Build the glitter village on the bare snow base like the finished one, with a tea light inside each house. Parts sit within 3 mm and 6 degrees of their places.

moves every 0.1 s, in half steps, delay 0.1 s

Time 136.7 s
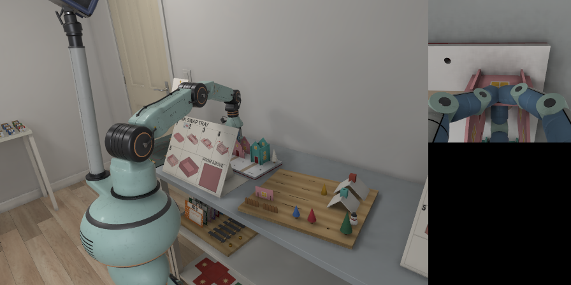C522 R516659631501600492599501517000t500492645i506502645m491505646e473573565

Rt500498500i502501500m498501500
Rt500496500i503502500m497502500
Ri504502499m497502499
R500498500t500497500i503502500
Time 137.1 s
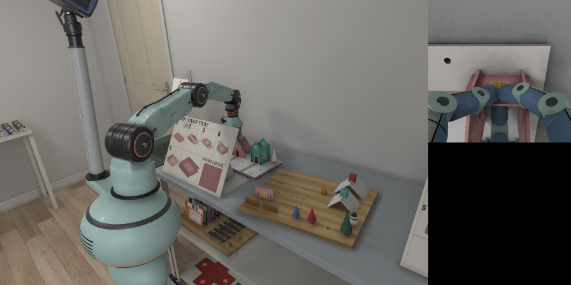C522 R516659631501600492599501517005t500490645i508503645m489506647e473573565

R500486500t500498500i503502501m498501500
R499472498t500497500i503503501
R501454496t500497501i503503501
R504438492
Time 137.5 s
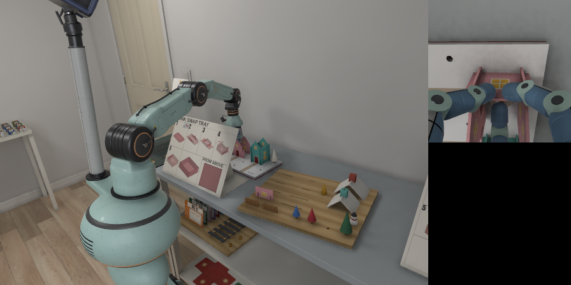C522 R516656631501600492599501517012t500486645i511506645m487508646e472571565

R511424477500502500500i502501501
R518420460500504500500i501501501
R525434437500506500500
R530458420500506500500
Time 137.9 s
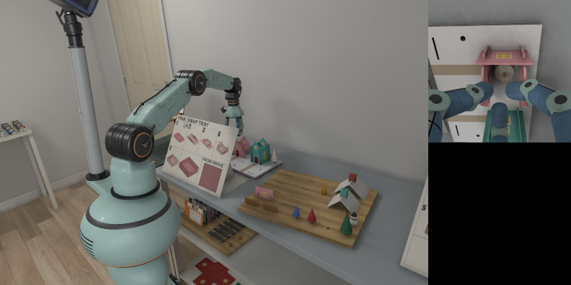C522 R519641626501600493599500516016t500484646i514508646m487508646e473557560

R537480409502506499500
R538496407502508499500
R538508405500508500500
R537516403500508500500
